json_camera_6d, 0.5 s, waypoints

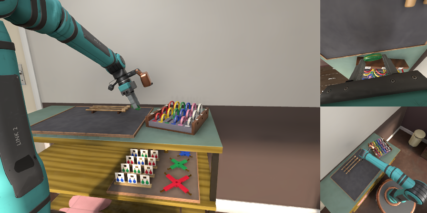R -122 -9 895, 43 87 22, 6 -27 96, 50. Camera 314, -3 -96 -27
{"arm": {"position": [-0.122, -0.009, 0.895], "rotation": [-0.899, 0.403, 0.171, 0.062, -0.269, 0.961], "gripper": 0.050}}

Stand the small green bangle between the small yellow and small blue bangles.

{"arm": {"position": [0.021, -0.006, 0.819], "rotation": [-0.921, -0.215, 0.325, 0.374, -0.253, 0.892], "gripper": 0.048}}
